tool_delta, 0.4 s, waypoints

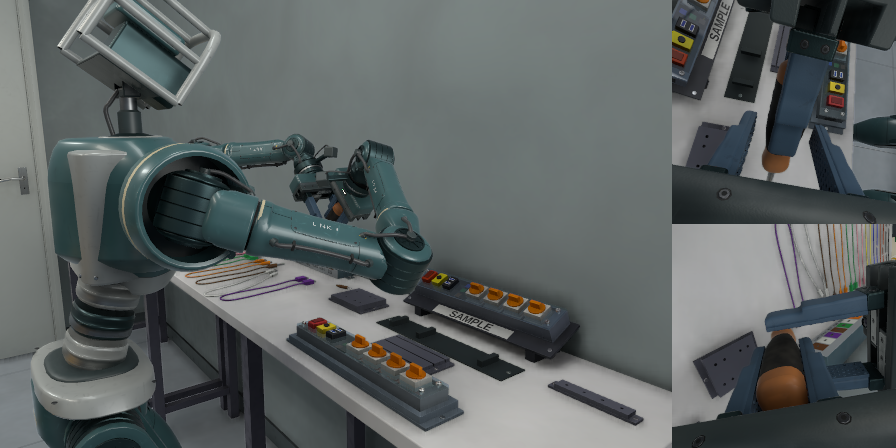R -8 211 1165, -41 70 59, -41 -71 57, 29. L -13 212 1170, 37 75 -55, -83 0 -56, 50. Base. Camera 1288, 0 18 98, 100 1 0

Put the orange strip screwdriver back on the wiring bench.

R500500500500500500471 L500500500500500500460 B500500500
